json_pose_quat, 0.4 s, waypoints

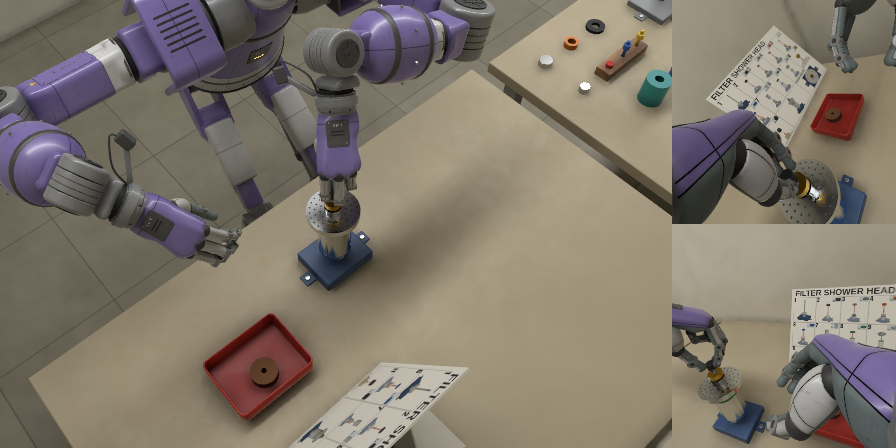R 462 -304 244, -11 63 -77, 99 17 0, 36, tips 15 21 125, 21 72 126, 4 72 125, -13 73 122. L 491 -121 225, 0 0 -100, -87 50 0, 11, tips 15 -33 125, 24 -59 125, 6 -59 125, -10 -42 59. Base. Camera 1044 -469 1142, -45 29 -84, 57 82 -2
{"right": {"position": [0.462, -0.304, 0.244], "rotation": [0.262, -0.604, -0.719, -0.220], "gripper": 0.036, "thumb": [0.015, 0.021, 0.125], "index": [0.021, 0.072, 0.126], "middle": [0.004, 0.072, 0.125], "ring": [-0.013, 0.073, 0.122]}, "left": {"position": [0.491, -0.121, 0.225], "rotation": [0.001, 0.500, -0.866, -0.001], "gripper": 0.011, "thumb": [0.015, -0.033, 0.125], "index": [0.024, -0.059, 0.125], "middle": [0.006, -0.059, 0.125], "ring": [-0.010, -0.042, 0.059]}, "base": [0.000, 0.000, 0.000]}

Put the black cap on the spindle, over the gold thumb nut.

{"right": {"thumb": [0.014, 0.021, 0.125], "middle": [0.004, 0.073, 0.125]}, "left": {"position": [0.491, -0.121, 0.221], "gripper": 0.000, "thumb": [0.016, -0.042, 0.122], "index": [0.023, -0.055, 0.124], "middle": [0.005, -0.056, 0.123]}}
